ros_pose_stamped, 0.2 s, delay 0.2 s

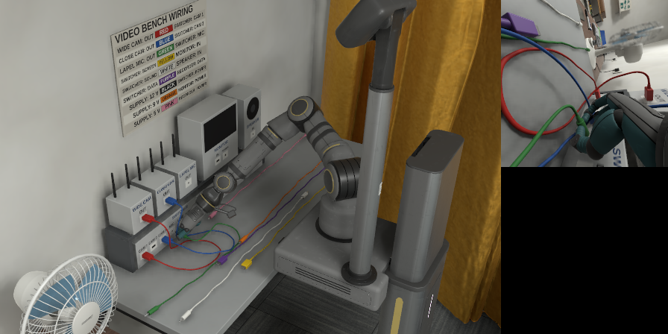R 514 157 32, 50 6 -86, 2 100 8, 2, tips 15 28 91, 17 48 92, 5 37 53. Base. Camera -454 1285 1174, 46 -72 -52, -84 -54 0
pose: {position: {x: 0.5135, y: 0.1568, z: 0.0324}, orientation: {x: 0.021, y: 0.965, z: 0.035, w: 0.259}}
gripper: {position: 0.0019}
thumb: {thumb_x: 0.0151, thumb_y: 0.0283, thumb_z: 0.0908}
index: {index_x: 0.0166, index_y: 0.0481, index_z: 0.0918}
middle: {middle_x: 0.0053, middle_y: 0.0375, middle_z: 0.0530}
base: {forward: 0.0000, left: 0.0000, turn_left: 0.000}

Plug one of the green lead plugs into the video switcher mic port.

pose: {position: {x: 0.5232, y: 0.1597, z: 0.0339}, orientation: {x: 0.050, y: 0.968, z: 0.027, w: 0.243}}
gripper: {position: 0.0000}
thumb: {thumb_x: 0.0164, thumb_y: 0.0411, thumb_z: 0.0839}
index: {index_x: 0.0177, index_y: 0.0359, index_z: 0.0838}
middle: {middle_x: 0.0053, middle_y: 0.0370, middle_z: 0.0533}
base: {forward: 0.0000, left: 0.0002, turn_left: 0.000}
